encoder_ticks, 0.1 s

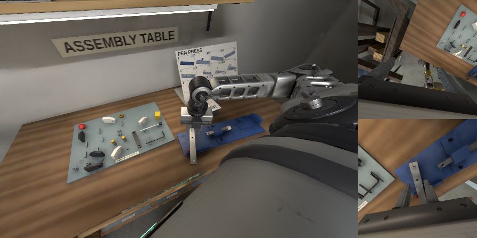R joints 39 75 -55 133 -108 87 94, 299 -281 934, 0 0 -100, -64 -77 0, 33. L joints -27 134 36 81 128 -97 17, 437 362 1250, 0 0 -100, 0 -100 0, 110. Torso joints 474. Base. Head -38 48. Camera 102 -49 1345, 53 -41 -74, -62 -79 0
2496,2901,1420,3561,815,3040,3123,33,1746,3569,2461,2967,3500,945,2240,110,474,0,0,2048,1614,2594

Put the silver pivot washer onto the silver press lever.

2496,2900,1420,3562,814,3041,3124,33,1746,3568,2461,2967,3500,945,2239,110,474,0,0,2055,1615,2594
